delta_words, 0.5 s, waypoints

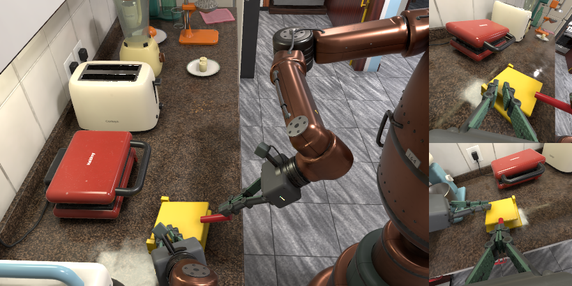R 28 676 514, -72 69 5, 7 1 100, 0. L -116 724 476, -30 55 78, 93 0 36, 14. Camera 798, 0 68 74, 100 0 0

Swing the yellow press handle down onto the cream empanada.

R right 8 down 58 tipright 1 open 1 L right 1 down 21 tipnear 1 tipright 1 open 1
